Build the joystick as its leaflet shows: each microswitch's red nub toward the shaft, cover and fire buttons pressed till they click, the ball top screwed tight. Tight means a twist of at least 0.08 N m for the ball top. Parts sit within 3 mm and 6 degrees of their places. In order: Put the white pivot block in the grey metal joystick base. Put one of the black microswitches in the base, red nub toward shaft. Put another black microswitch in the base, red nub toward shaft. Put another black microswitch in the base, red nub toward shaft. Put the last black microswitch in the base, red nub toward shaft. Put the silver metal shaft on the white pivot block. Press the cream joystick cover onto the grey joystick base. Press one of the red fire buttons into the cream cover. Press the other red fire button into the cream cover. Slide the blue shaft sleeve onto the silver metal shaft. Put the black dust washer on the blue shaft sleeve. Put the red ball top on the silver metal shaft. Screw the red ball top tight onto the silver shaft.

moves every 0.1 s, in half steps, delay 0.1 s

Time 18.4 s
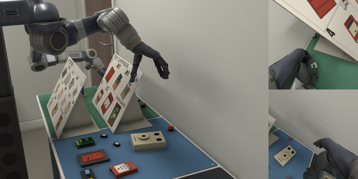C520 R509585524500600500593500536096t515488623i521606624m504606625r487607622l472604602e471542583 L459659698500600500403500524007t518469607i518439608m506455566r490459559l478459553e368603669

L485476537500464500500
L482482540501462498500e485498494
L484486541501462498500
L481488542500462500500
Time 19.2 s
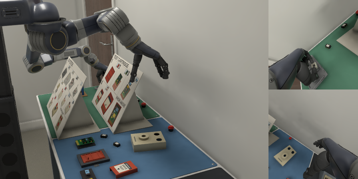C520 R509585524500600500593500536096t515488623i521606624m504606625r487607622l472604602e471542583 L452653718500600500407500464007t518469607i518439608m506455566r490459559l478459553e363604666

L483500536500468500500
L487504527502474501500
L494510515502484501500
L499512504500492500500e502500501
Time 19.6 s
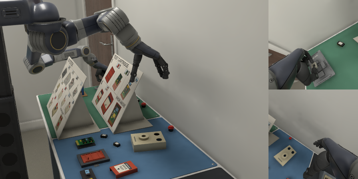C520 R509585524500600500593500536096t515488623i521606624m504606625r487607622l472604602e471542583 L449654725500600500416500446007t518469607i518439608m506455566r490459559l478459553e364605665

L498510499
L496506499
L497504497502500501500
L499500497
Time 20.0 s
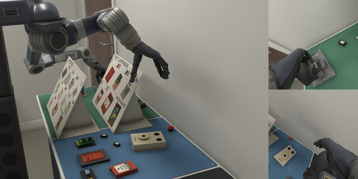C520 R509585524500600500593500536096t515488623i521606624m504606625r487607622l472604602e471542583 L449656725500600500416500445007t518469607i518439608m506455566r490459559l478459553e364606665

hold
hold
hold
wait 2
L497498497491500494500
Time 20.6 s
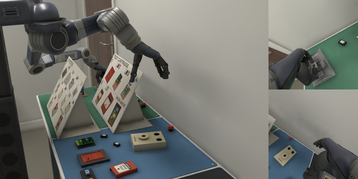C520 R509585524500600500593500536096t515488623i521606624m504606625r487607622l472604602e471542583 L449656725500600500416500445007t518469607i518439608m506455566r490459559l478459553e364606665

L496500499482500491500
L498500499480500490500
L499498497483500489500
L498498499490500492500
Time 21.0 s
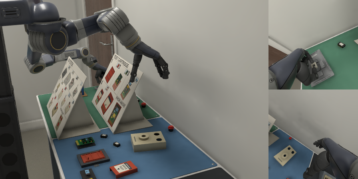C520 R509585524500600500593500536096t515488623i521606624m504606625r487607622l472604602e471542583 L449657724507599487416499445007t518469607i518439608m506455566r490459559l478459553e365605666

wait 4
L499498497
hold
hold
L499506497498498499500
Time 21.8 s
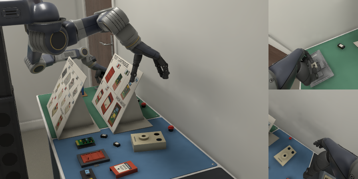C520 R509585524500600500593500536096t515488623i521606624m504606625r487607622l472604602e471542583 L449657724508599485416499445007t518469607i518439608m506455566r490459559l478459553e365605666

L497514497
L497518497
L499516497
L501514498
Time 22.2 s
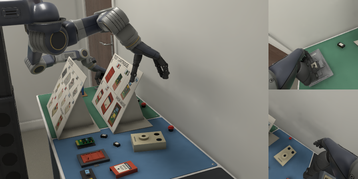C520 R509585524500600500593500536096t515488623i521606624m504606625r487607622l472604602e471542583 L449660724509598484417499445007t518469607i518439608m506455566r490459559l478459553e366606665

L499512497
hold
L499500497
Lt500497497i500504498r500499499
